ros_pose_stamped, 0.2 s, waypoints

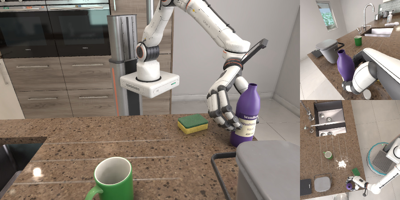R 748 -284 997, 66 -27 -71, -38 -92 0, 54, tips 22 26 177, 30 100 178, 6 103 178, -17 96 173, -39 99 155. Camera 878 -822 1310, -63 64 -44, 72 69 -2
pose: {position: {x: 0.7477, y: -0.2835, z: 0.9973}, orientation: {x: 0.906, y: -0.181, z: 0.377, w: 0.074}}
gripper: {position: 0.0543}
thumb: {thumb_x: 0.0220, thumb_y: 0.0256, thumb_z: 0.1769}
index: {index_x: 0.0300, index_y: 0.0996, index_z: 0.1783}
middle: {middle_x: 0.0059, middle_y: 0.1027, middle_z: 0.1782}
ring: {ring_x: -0.0175, ring_y: 0.0960, ring_z: 0.1727}
little: {little_x: -0.0394, little_y: 0.0986, little_z: 0.1551}

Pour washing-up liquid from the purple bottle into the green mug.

pose: {position: {x: 0.7473, y: -0.2833, z: 0.9993}, orientation: {x: 0.905, y: -0.181, z: 0.377, w: 0.074}}
gripper: {position: 0.0395}
thumb: {thumb_x: 0.0229, thumb_y: 0.0452, thumb_z: 0.1739}
index: {index_x: 0.0298, index_y: 0.0886, index_z: 0.1761}
middle: {middle_x: 0.0059, middle_y: 0.0955, middle_z: 0.1771}
ring: {ring_x: -0.0174, ring_y: 0.0940, ring_z: 0.1727}
little: {little_x: -0.0394, little_y: 0.0965, little_z: 0.1551}
